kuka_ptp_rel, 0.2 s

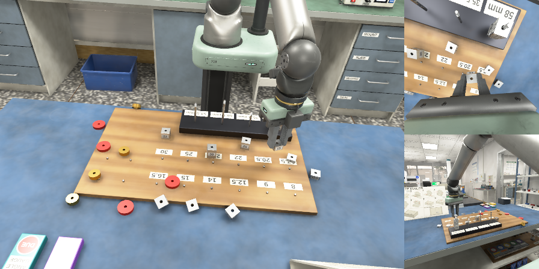R joints -11 43 5 86 -5 51 -4, 611 149 83, 0 0 -100, -37 93 0, 24. Torso joints 505. Base. Camera 1186 -27 579, -76 -2 -65, -6 100 5

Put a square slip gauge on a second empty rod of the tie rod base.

PTP_REL {A1 -0.46, A2 -6.94, A3 -1.98, A4 7.68, A5 1.50, A6 -0.09, A7 6.30}
GRIP(0.0)
